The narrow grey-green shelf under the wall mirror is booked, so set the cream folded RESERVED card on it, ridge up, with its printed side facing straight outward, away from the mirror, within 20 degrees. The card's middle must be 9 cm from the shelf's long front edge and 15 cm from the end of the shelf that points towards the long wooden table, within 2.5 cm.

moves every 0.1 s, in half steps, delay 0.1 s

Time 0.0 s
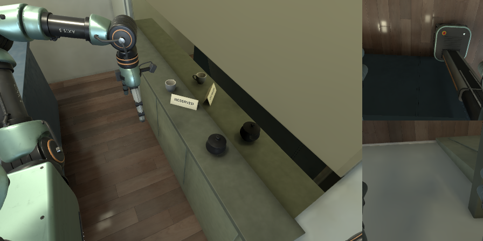C545 R600676275500600500457500590126t500425646i512574647m488574647e532645242 L466615381500600500543500410126t500575645i512426647m488426647e387552367

R497498496 L497498496
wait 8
L497498501t500499500i500501500m500501500
L502498517t500491500i500509500m500509500
L506498531t500488500i500512500m500512500
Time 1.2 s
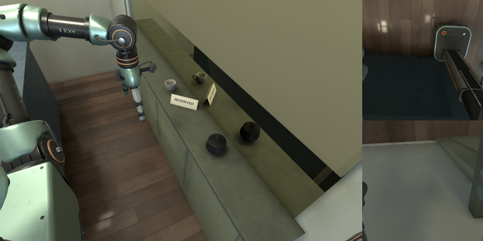C545 R600676275500600500457500590126t500425646i512574647m488574647e532645242 L466615382500600500543500410126t500575645i512426647m488426647e387552367

L504500525t500489500i500511500m500511500
Lt500492500i500511500m500511500
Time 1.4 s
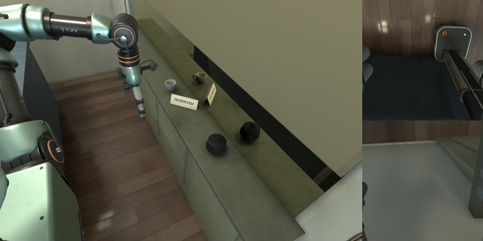C545 R600676274500600500457500590126t500425646i512574647m488574647e532645242 L466615385500600500543500410115t500567646i512434647m488434647e388552369

Lt500494500i500511500m500511500
Lt500494500i500511500m500511500
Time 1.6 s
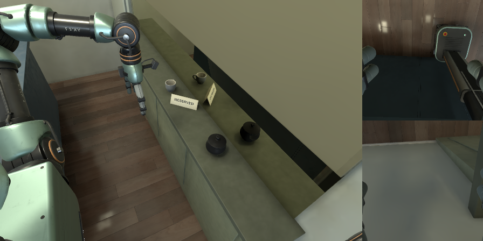C545 R600676275500600500457500590126t500425646i512574647m488574647e532645242 L467615387500600499543499410104t500561646i512441647m488441647e388553370

R497498496 Lt500494500i500511500m500511500
Lt500493500i500511496m500511496
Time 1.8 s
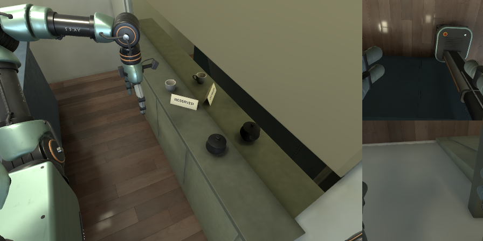C545 R600676275500600500457500590126t500425646i512574647m488574647e532645242 L467615386500600500543500410093t500558646i512448647m488448647e388553369

L497496496t500492499i500511491m500511491
L497496494t500492499i500512486m500512486
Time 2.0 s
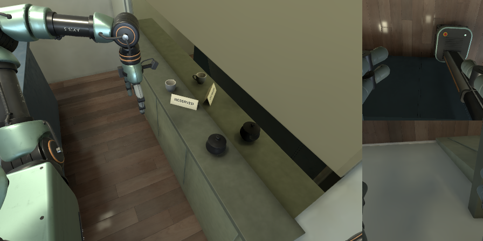C545 R600676275500600500457500590126t500425646i512574647m488574647e532645242 L466615386500600500543500410082t500554646i512455646m488455646e388553369

Lt500491496i500504493m500504493
Lt500491493i500503494m500503494
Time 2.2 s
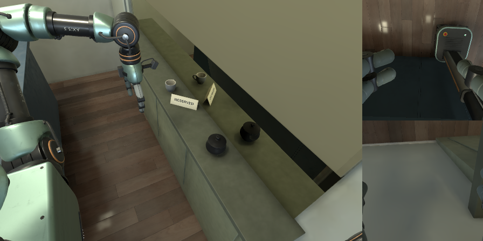C545 R600676275500600500457500590126t500425646i512574647m488574647e532645242 L466615386500600500543500410068t500548645i512464638m488464638e388553369

Lt500491490
Lt500495493
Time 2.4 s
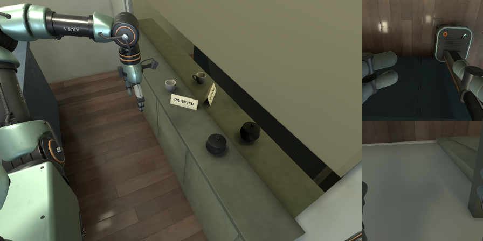C545 R600676275500600500457500590126t500425646i512574647m488574647e532645242 L466615386500600500543500410060t500542642i512465635m488465635e388553369

Lt500497494i500501499m500501499
R499494497 L499492497t500497495
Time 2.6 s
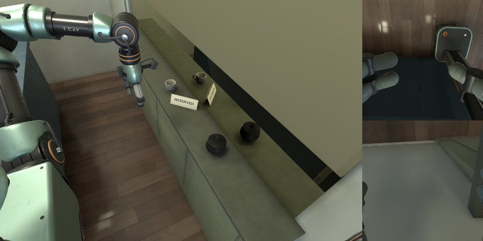C545 R600676275500600500457500590126t500425646i512574647m488574647e532645242 L466615386500600500543500410053t500537636i512467632m488467632e388553369

R499480497e502480501 L499480497t500498501i500502499m500502499e505478498
R497464496e502464501 L497464496t500501502i500500499m500500499e504464500
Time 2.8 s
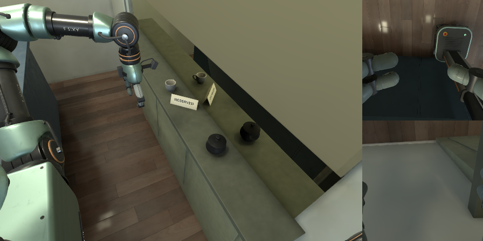C545 R600676275500600500457500590126t500425646i512574647m488574647e533645242 L466614386500600500543500410051t500535633i512467632m488467632e388552369

R497454496e500454500 L496456495t500499500e503454502
R496460495e500456500 L496458495t500499497i500499501m500499501e503456502
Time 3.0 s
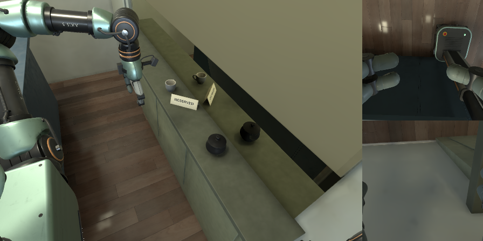C545 R600672275500600500457500590126t500425646i512574647m488574647e533641242 L467611386500600500543500410050t500535634i512468631m488468631e388549369

R497472496e500466500 L497470496e506468501
hold
